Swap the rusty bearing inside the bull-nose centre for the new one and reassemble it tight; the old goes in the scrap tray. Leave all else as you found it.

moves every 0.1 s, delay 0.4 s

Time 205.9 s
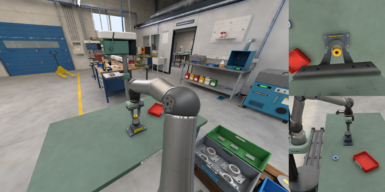C527 R482614391500600500410500457037e522539312

R500500500500554500500
R500500500500554500500
R500500500500554500500
R500500500500554500500e496499498
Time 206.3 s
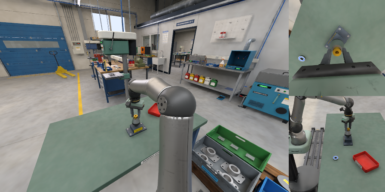C527 R482614391500600500407500537037e519538310

R500500500500554500500
R500500500500554500500
R499500500500554500500
R500500500501554500500
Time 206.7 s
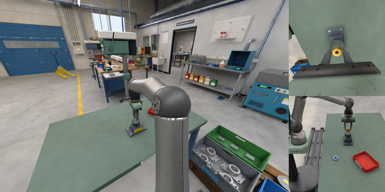C527 R482614391500600500464500593037e515537309

R500500500501554500500
R500500500500550500500
R500500500499531500500e500500501
R500500500500507500463
